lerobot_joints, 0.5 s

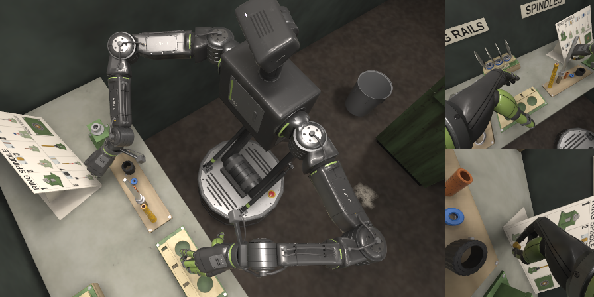R joints 90 37 -114 93 37 -56 50, 598 -215 865, 19 -44 -88, 92 40 0, 5, tips 15 32 124, 16 59 126, 6 44 65, -10 42 58, -21 41 53. L joints 86 77 -69 111 100 -63 32, 457 268 1090, -8 -43 -90, -98 18 0, 96, tips 15 12 123, 21 -106 124, 4 -106 125, -13 -107 122, -28 -104 102. Torso joints 416. Base. Camera 513 366 2005, -28 -30 -91, -80 60 5
{"right_j1.pos": 89.7, "right_j2.pos": 37.2, "right_j3.pos": -114.1, "right_j4.pos": 93.3, "right_j5.pos": 36.8, "right_j6.pos": -56.0, "right_j7.pos": 49.6, "right_grip.pos": 5, "right_thumb_x.pos": 15.1, "right_thumb_y.pos": 32.1, "right_thumb_z.pos": 124.2, "right_index_x.pos": 15.7, "right_index_y.pos": 59.2, "right_index_z.pos": 125.7, "right_middle_x.pos": 6.3, "right_middle_y.pos": 44.1, "right_middle_z.pos": 65.5, "right_ring_x.pos": -10.3, "right_ring_y.pos": 42.0, "right_ring_z.pos": 58.1, "right_little_x.pos": -21.4, "right_little_y.pos": 40.7, "right_little_z.pos": 52.6, "left_j1.pos": 85.7, "left_j2.pos": 77.4, "left_j3.pos": -68.6, "left_j4.pos": 111.1, "left_j5.pos": 100.5, "left_j6.pos": -62.6, "left_j7.pos": 32.0, "left_grip.pos": 100, "left_thumb_x.pos": 15.1, "left_thumb_y.pos": 12.0, "left_thumb_z.pos": 123.1, "left_index_x.pos": 21.1, "left_index_y.pos": -105.7, "left_index_z.pos": 124.2, "left_middle_x.pos": 4.0, "left_middle_y.pos": -106.2, "left_middle_z.pos": 125.3, "left_ring_x.pos": -12.5, "left_ring_y.pos": -106.9, "left_ring_z.pos": 121.5, "left_little_x.pos": -28.1, "left_little_y.pos": -104.4, "left_little_z.pos": 102.2, "t1.pos": 416.1, "forward.pos": 0.0, "left.pos": 0.0, "turn_left.pos": 0.0}

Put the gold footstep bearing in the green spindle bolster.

{"right_j1.pos": 94.2, "right_j2.pos": 48.9, "right_j3.pos": -108.1, "right_j4.pos": 96.2, "right_j5.pos": 60.6, "right_j6.pos": -45.7, "right_j7.pos": 39.0, "right_grip.pos": 0, "right_thumb_x.pos": 15.8, "right_thumb_y.pos": 39.4, "right_thumb_z.pos": 122.3, "right_index_x.pos": 16.7, "right_index_y.pos": 52.5, "right_index_z.pos": 123.6, "right_middle_x.pos": 6.2, "right_middle_y.pos": 43.9, "right_middle_z.pos": 66.1, "right_ring_x.pos": -10.6, "right_ring_y.pos": 42.4, "right_ring_z.pos": 57.9, "right_little_x.pos": -21.4, "right_little_y.pos": 40.7, "right_little_z.pos": 53.6, "left_j1.pos": 85.7, "left_j2.pos": 77.4, "left_j3.pos": -68.6, "left_j4.pos": 111.1, "left_j5.pos": 100.5, "left_j6.pos": -62.6, "left_j7.pos": 32.0, "left_grip.pos": 100, "left_thumb_x.pos": 15.1, "left_thumb_y.pos": 12.0, "left_thumb_z.pos": 123.1, "left_index_x.pos": 21.1, "left_index_y.pos": -105.7, "left_index_z.pos": 124.2, "left_middle_x.pos": 4.0, "left_middle_y.pos": -106.2, "left_middle_z.pos": 125.3, "left_ring_x.pos": -12.5, "left_ring_y.pos": -106.9, "left_ring_z.pos": 121.5, "left_little_x.pos": -28.1, "left_little_y.pos": -104.4, "left_little_z.pos": 102.2, "t1.pos": 416.2, "forward.pos": 0.1, "left.pos": 0.0, "turn_left.pos": 0.0}
